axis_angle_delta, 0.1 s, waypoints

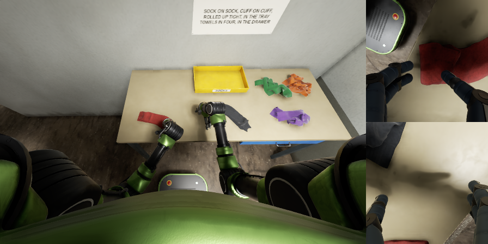R 524 -131 877, 0 0 -100, -86 -51 0, 126, tips 0 -75 145, 12 74 147, -12 74 147. L 423 82 875, 7 3 -100, 90 42 8, 45, tips 0 32 146, 12 -30 147, -12 -31 147. Base. Head 0 63. Camera 96 0 1674, 45 0 -89, 0 -100 0

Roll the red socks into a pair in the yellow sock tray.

right position: 0.0 -0.1 0.0; thumb: 0.0 0.0 0.0; index: 0.0 0.0 0.0; middle: 0.0 0.0 0.0
left position: 0.0 0.0 -0.3; rotation: 0.47 -0.88 0.00 1.1; gripper: 4.6; thumb: 0.0 0.0 0.0; index: 0.0 0.0 0.0; middle: 0.0 0.0 0.0
base: 0.0 0.0 0.0
head: 0.1 0.0
